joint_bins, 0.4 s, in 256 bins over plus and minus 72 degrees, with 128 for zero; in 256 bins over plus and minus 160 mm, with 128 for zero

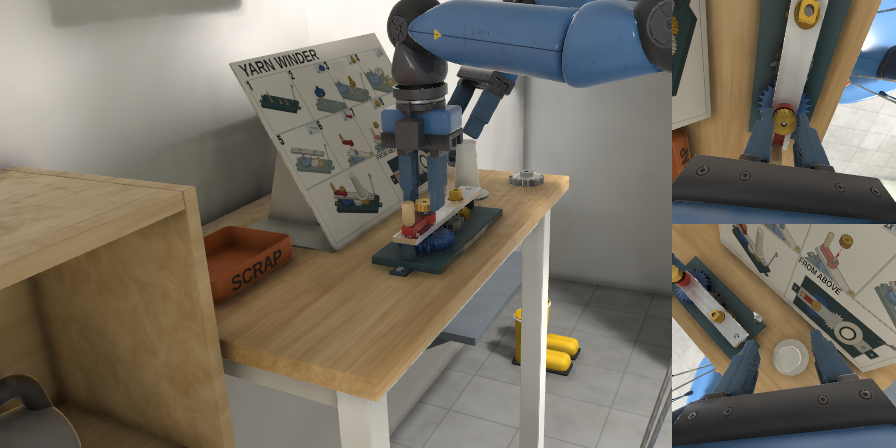R joints 2 -1 100 28 -79 123, 502 -127 123, 34 45 -83, 81 -59 1, 62. L joints -14 5 91 0 -96 106, 455 119 77, 0 0 -100, -100 -2 0, 27. Torso joints 817. Base. Camera 79 903 357, 52 -79 -33, -85 -53 -8

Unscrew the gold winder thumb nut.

128 128 128 128 128 128 169 128 128 128 128 128 219 0 128 128 128 128
